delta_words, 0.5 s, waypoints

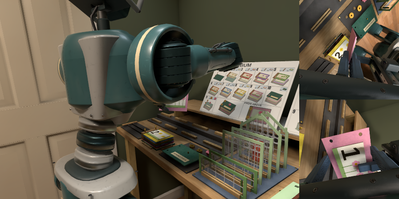R 74 201 945, 37 49 79, 21 -87 45, 94. L 128 188 954, -21 87 -45, -36 -50 -79, 5. Base. Camera 409, -2 20 98, 100 7 0

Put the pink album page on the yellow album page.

R right 4 down 5 away 8 tipaway 0 close 40 L right 0 close 5 B500500500
